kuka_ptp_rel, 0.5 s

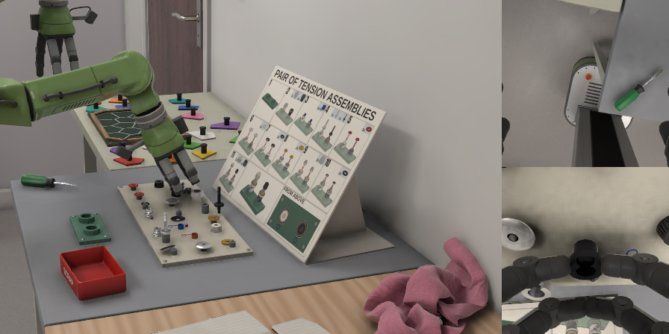R joints -19 0 31 66 147 88 81, 586 -54 27, 40 2 -92, -5 100 0, 19, tips 18 -17 131, 18 18 131, -18 6 131, -18 -6 131. L joints 0 -55 96 75 111 158 -147, 369 198 201, -1 0 -100, 20 -98 0, 126, tips 18 74 147, 18 -74 147, -18 -74 147, -18 74 147. Torso joints 783. Base. Camera 261 -1535 587, 28 90 -32, 96 -29 2

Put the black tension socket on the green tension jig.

R: PTP_REL {A1 2.11, A2 -9.99, A3 5.02, A4 9.25, A5 -1.13, A6 5.19, A7 -4.70}
R: GRIP(3.9)
L: PTP_REL {A1 -0.03, A2 -0.12, A3 0.02, A4 0.13, A5 -0.02, A6 0.01, A7 0.01}
